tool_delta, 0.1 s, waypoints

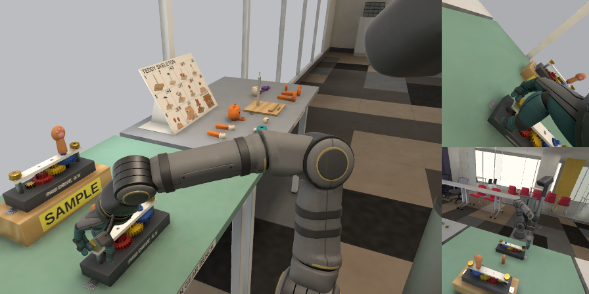R -239 455 460, 0 100 1, -91 0 42, 44, tips 12 11 104, 20 67 105, 6 68 105. Base. Camera 548, 0 44 90, 100 0 0

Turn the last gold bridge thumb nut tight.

R484513500502502500503t500500500i500499500m501505501 B500500499
